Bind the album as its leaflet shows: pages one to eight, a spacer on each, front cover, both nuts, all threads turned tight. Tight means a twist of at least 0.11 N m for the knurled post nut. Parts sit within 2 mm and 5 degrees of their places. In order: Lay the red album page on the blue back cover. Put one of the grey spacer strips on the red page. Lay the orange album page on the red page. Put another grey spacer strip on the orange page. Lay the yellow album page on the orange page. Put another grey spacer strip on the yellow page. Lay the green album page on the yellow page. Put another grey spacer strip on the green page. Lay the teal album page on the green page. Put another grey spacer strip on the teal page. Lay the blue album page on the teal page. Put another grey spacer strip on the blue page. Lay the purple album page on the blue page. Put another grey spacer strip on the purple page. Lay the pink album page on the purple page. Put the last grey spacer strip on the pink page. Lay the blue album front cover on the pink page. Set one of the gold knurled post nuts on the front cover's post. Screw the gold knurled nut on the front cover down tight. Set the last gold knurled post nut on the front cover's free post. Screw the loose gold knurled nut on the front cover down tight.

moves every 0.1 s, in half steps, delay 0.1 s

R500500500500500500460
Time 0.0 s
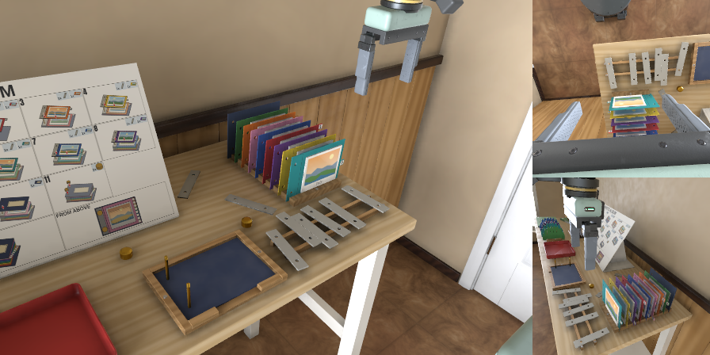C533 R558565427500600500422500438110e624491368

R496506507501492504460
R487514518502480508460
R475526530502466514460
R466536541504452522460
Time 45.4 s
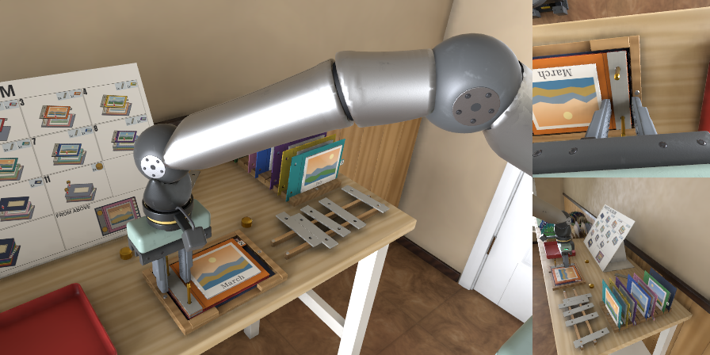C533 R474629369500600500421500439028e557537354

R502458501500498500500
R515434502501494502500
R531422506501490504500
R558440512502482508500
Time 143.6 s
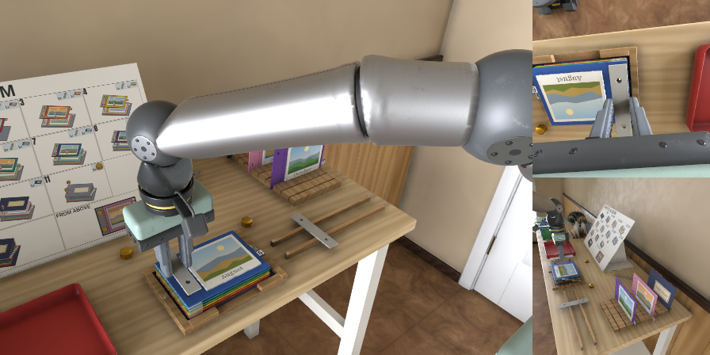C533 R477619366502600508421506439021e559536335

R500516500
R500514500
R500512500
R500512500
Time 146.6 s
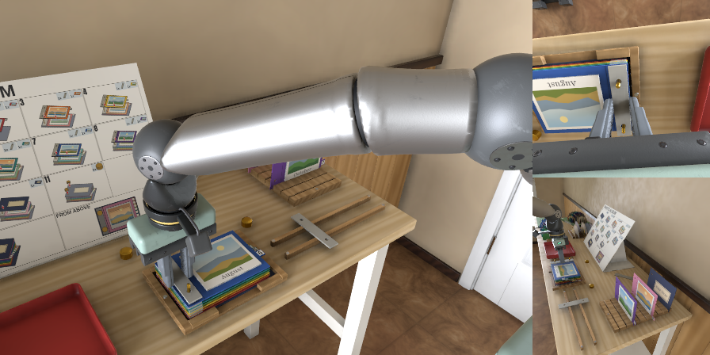C533 R477624366498600507421503439021e559536335

R500504500
hold
hold
R500500500500500500510
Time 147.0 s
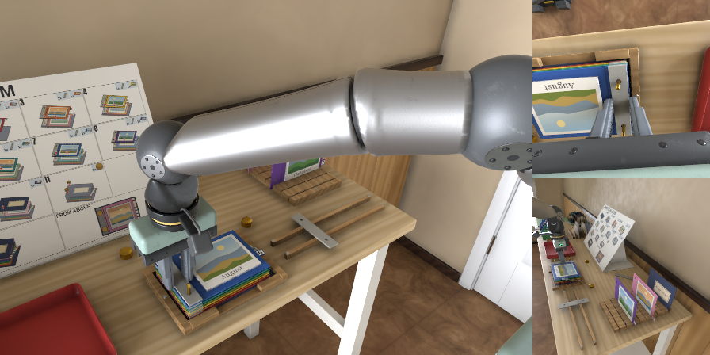C533 R477624366498600507421503439021e559536335

R500500500500500500507
hold
hold
R501488502
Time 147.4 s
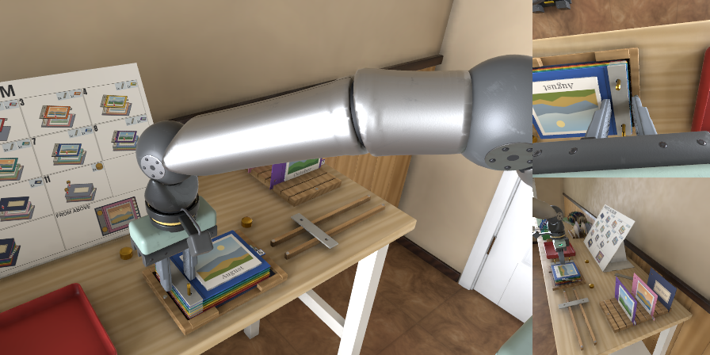C533 R477624366498600507421503439028e559536335

R501468502
R509454516501492502500
R524452541500480508500
R537458564501470512500
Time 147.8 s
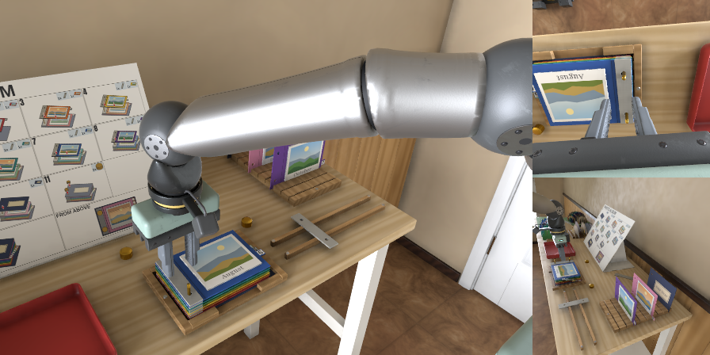C533 R479616370495600507425501434028e563529337

R546470578502464514500
R547480582502460514500
R549482583502460514500
R549484583503460516500
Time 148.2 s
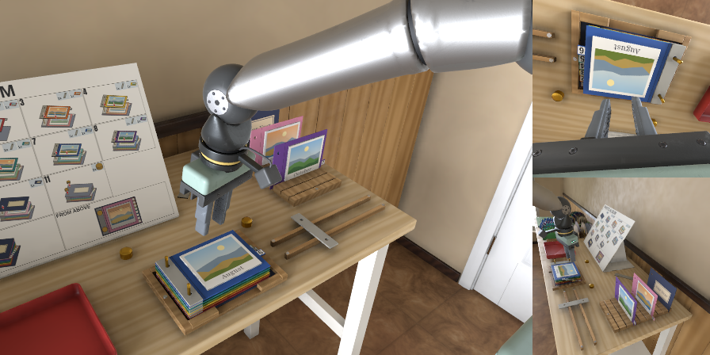C533 R490610388482598505448495415028e574515348

R549484583503460516500e546460557
R549484582504460515500
R549484582504460513500
R551482583502460514500
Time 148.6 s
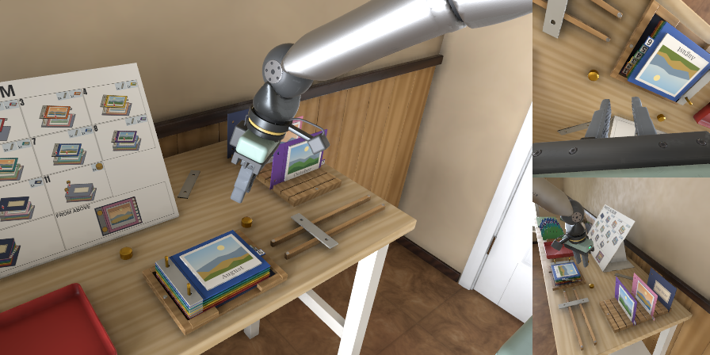C533 R501607407470595500477493403028e584507362

R549482582503460516500
R549482582503460516500
R551484581502460514500
R551484581503460516500
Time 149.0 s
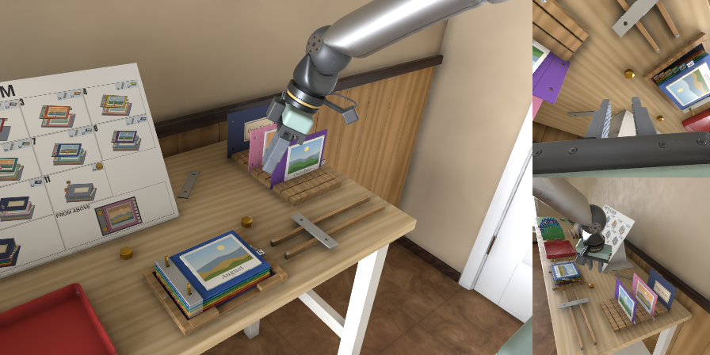C533 R512603425460591491508494401028e594505377

R551482581503460516500e528508559
R553482580503460516500e521514558
R552484579503460516500
R553486580502460514500
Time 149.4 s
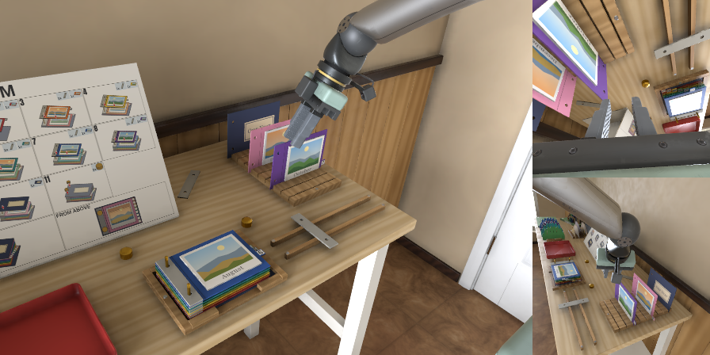C533 R524599443454586479539499408028e600507390

R550488579502460514500
R540498565502466514500
R524514539501478510500
R507520517501488504500
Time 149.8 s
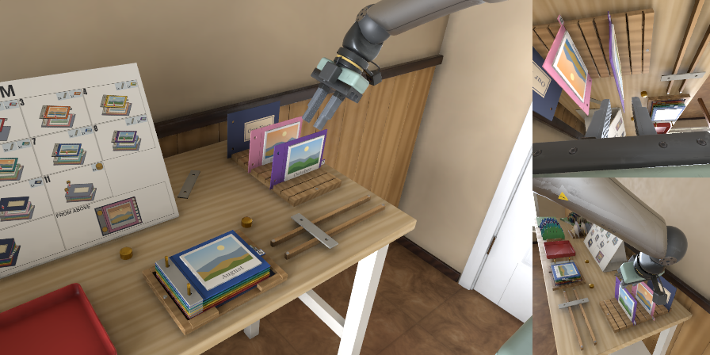C533 R533599456452582469560504420028e603514403

hold
R500502500
hold
hold
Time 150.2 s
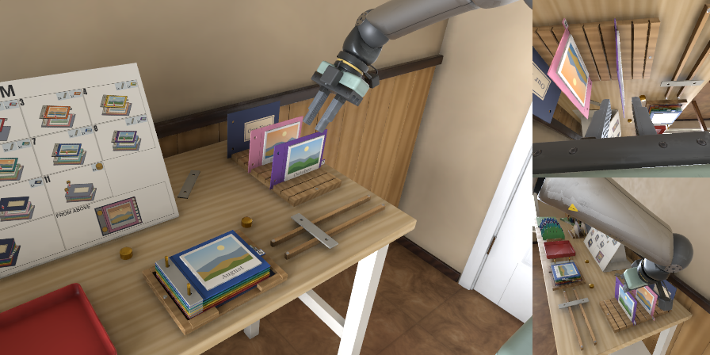C533 R533600457453582468562505421028e603515404

R493514496500500500485
R485526490
R480534487
R482534487
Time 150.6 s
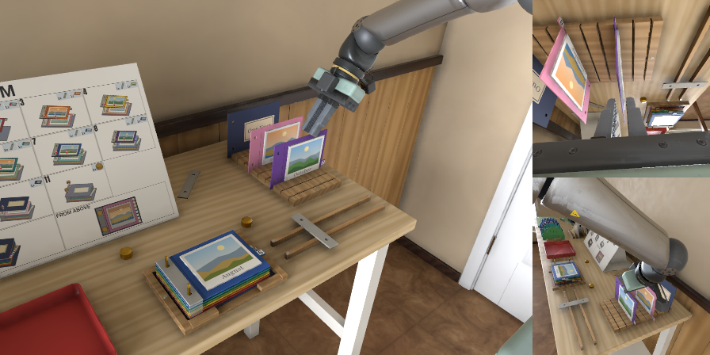C533 R530605455453582468562505421013e601517405

R482532487
R484528488
R492516494
hold
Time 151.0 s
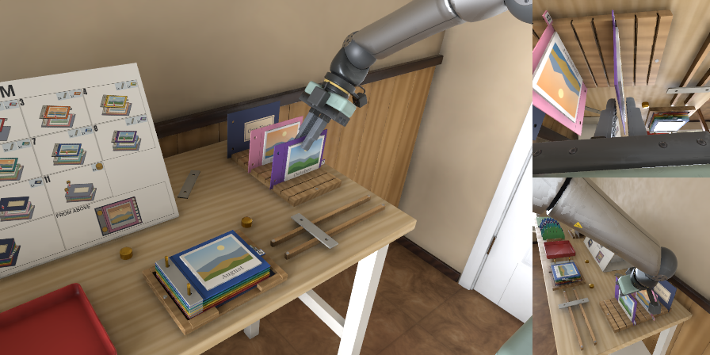C533 R527611453453582468562505421013e599519406

R500498500
hold
R500500500500500500487
hold
hold
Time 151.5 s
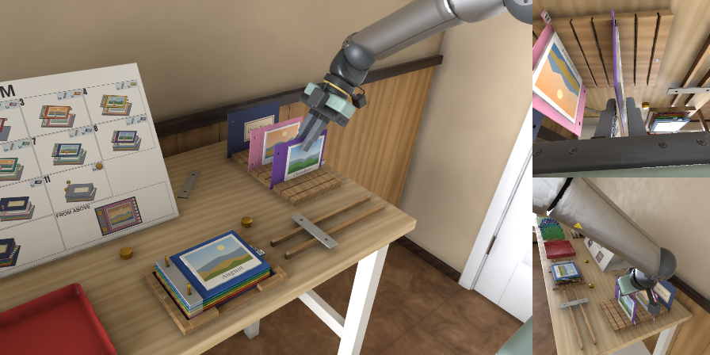C533 R527611453453582468562505421004e599519406

hold
R498496501
R490482495
R478466483
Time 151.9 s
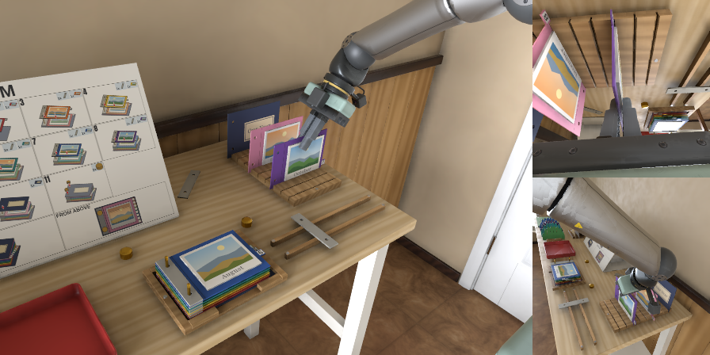C533 R527609452453582467562504422004e599518405

R454464463
R434472444e473490466
R423478437e467494464
R421478436
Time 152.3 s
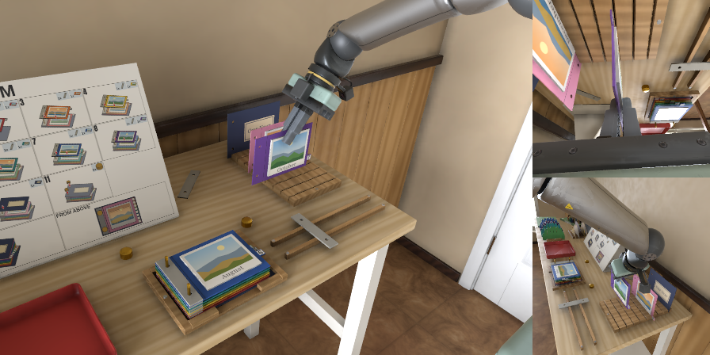C533 R513603442453582468562505421004e594516398

R421478436498500501500
R422480433498500499500
R431486427492500494500
R442490417484500488500
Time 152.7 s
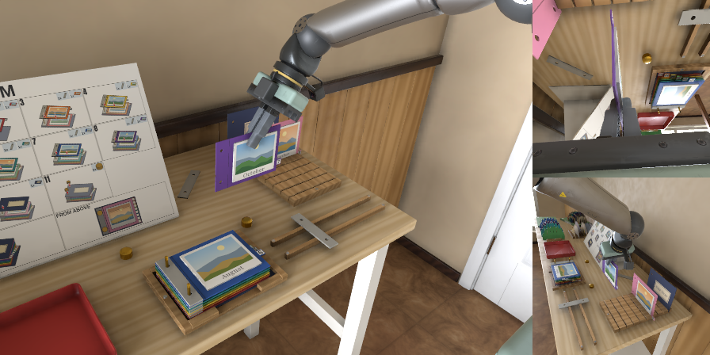C533 R496598426455582465562501421004e587517392

R465500408470500477500
R486508402460500470500
R494508402457500467500e459538495
R497508403456500465500e457542496
